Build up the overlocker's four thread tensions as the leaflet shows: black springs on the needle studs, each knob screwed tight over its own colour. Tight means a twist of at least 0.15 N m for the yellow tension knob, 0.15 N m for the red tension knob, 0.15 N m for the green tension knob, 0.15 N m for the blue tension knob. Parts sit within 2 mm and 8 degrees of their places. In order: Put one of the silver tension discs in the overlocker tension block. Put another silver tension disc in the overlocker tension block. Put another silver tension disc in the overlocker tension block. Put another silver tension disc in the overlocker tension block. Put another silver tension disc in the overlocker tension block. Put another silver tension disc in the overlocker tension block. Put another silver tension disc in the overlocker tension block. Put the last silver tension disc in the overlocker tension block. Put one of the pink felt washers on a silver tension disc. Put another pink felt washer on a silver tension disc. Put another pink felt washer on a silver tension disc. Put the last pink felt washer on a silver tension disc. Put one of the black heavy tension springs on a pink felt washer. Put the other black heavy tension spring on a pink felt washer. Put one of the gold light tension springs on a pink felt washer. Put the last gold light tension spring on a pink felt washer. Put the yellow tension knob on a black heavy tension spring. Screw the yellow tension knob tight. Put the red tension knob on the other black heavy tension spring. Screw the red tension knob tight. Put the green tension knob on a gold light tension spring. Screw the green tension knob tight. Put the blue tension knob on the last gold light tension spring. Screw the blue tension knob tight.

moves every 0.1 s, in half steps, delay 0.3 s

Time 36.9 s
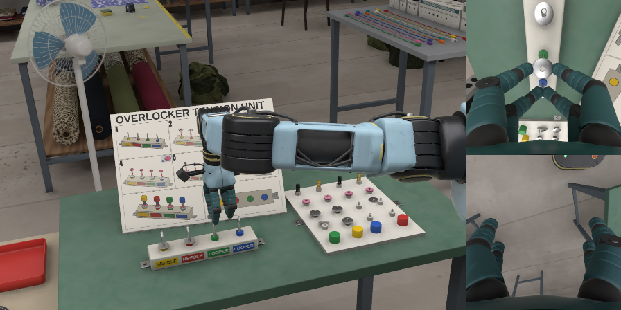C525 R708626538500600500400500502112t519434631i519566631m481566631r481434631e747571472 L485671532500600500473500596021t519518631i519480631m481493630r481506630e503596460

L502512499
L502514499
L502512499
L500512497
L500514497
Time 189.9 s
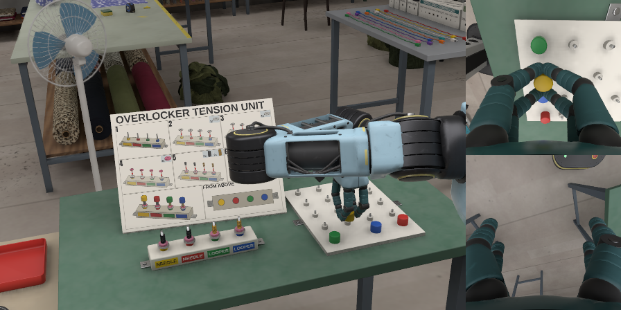C525 R708626538500600500400500502112t519434631i519566631m481566631r481434631e747571472 L551674535500600500473500596000t519505631i519494632m481494630r481506630e503610479

L384470484
L383472482
L381476483i500512494
L381482483
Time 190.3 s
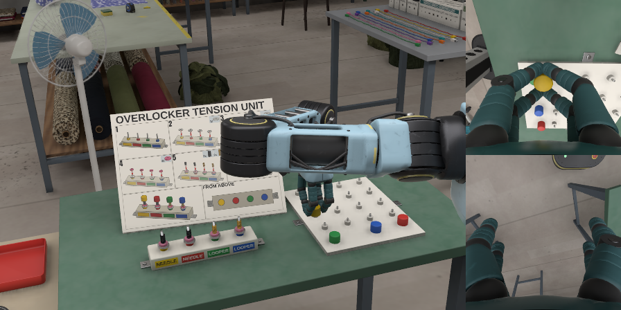C525 R708626537500600500400500502112t519434631i519566631m481566631r481434631e747571472 L533670533500600500473500596000t519505631i519493632m481494631r481506630e502599465

L381488483e507486468
L381494483t500492496i500513494m500509496r500491496e505494479
L380498481m500508496e503500483
L380500481i500514493m500510495r500490495
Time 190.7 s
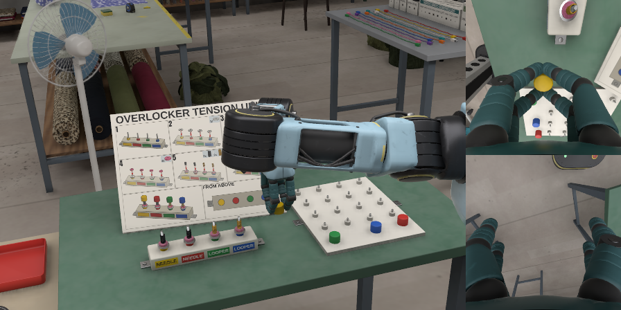C525 R708626537500600500400500502112t519434631i519566631m481566631r481434631e747571472 L512666530501600500473500596000t519505631i519494632m481494631r481506630e504593456

L381500480t500491496i500515493m500511495r500489495
L383502482i500516492m500511494
L383502482
L381502483
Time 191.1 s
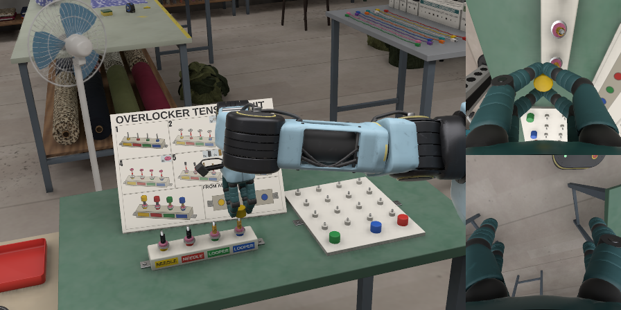C525 R708626537500600500400500502112t519434631i519566631m481566631r481434631e747571472 L490666528501600500473500596000t519505631i519494632m481494630r481506630e504593454

L381500483
L386502484m500511495
L396506484
L418512487
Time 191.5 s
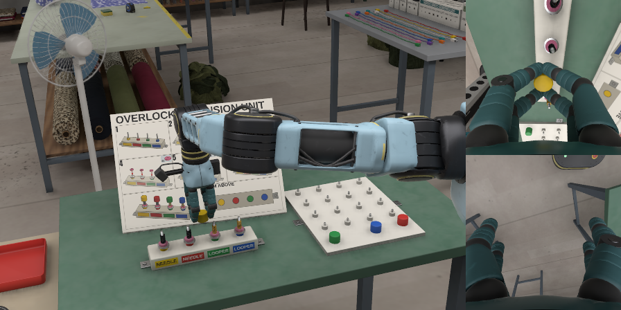C525 R708626538500600500400500502112t519434631i519566631m481566631r481434631e747571472 L469666525501600500473500596000t519505631i519494632m481494630r481506630e503595458

L442516490
L469512495
hold
L499500498t500492496i500514493m500509495r500491495
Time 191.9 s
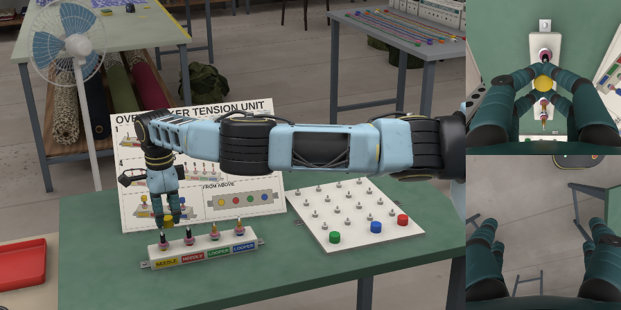C525 R708626538500600500400500502112t519434631i519566631m481566631r481434631e747571472 L453668522501600500473500596000t519505631i519494632m481494630r481506630e502600465

Lt500493497i500512495m500507497r500493497
hold
hold
hold
